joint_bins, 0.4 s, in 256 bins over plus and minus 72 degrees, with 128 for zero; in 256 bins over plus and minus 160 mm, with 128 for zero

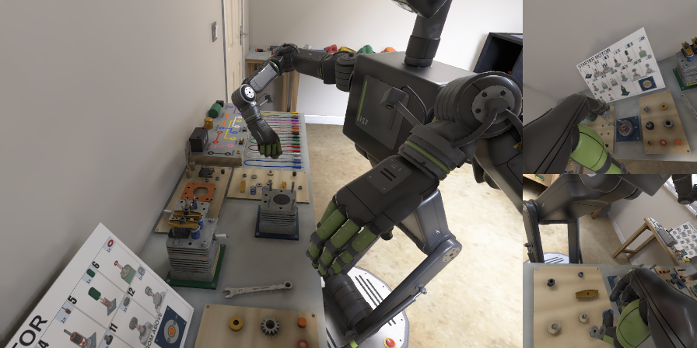R joints 76 78 -93 118 120 -69 -85, 290 -260 111, -2 3 -100, -40 92 4, 8, tips 17 31 107, 18 64 108, 6 43 74, -10 40 66, -22 39 60. L joints 54 71 -16 123 76 -102 37, 405 343 339, 0 0 -100, -100 0 0, 96, tips 15 12 123, 21 -106 124, 4 -106 125, -13 -107 122, -28 -104 102. Torso joints 446. Base. Camera 629 574 652, -29 -77 -56, -94 34 2

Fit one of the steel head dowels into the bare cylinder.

121 121 115 119 124 142 117 21 128 128 128 128 128 128 128 128 128 128 128 128 128 128 128 128 128 128 128 128 128 128 255 128 128 128 128 128 128 128 128 128 128 128 128 128 128 128 128 128 128 128
